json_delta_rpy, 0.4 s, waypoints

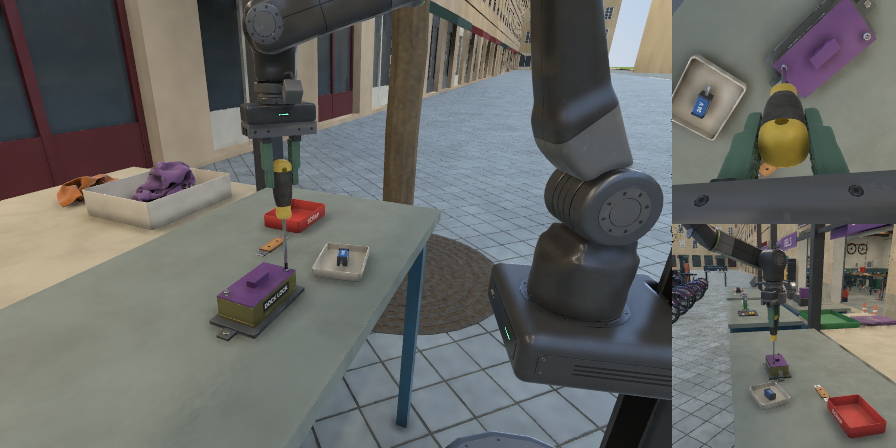R 563 30 225, 0 0 -100, 80 60 0, 31. Base. Camera 364 643 404, 16 -91 -38, -99 -17 0

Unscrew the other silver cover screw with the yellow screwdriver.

{"arm": {"position": {"x": 2.1, "y": 1.5, "z": -1.5}, "rotation": {"roll": -0.3, "pitch": 0.5, "yaw": 54.8}, "grip": 0.00}, "base": {"forward": 0.0, "left": -0.1, "turn_left": 0.0}}
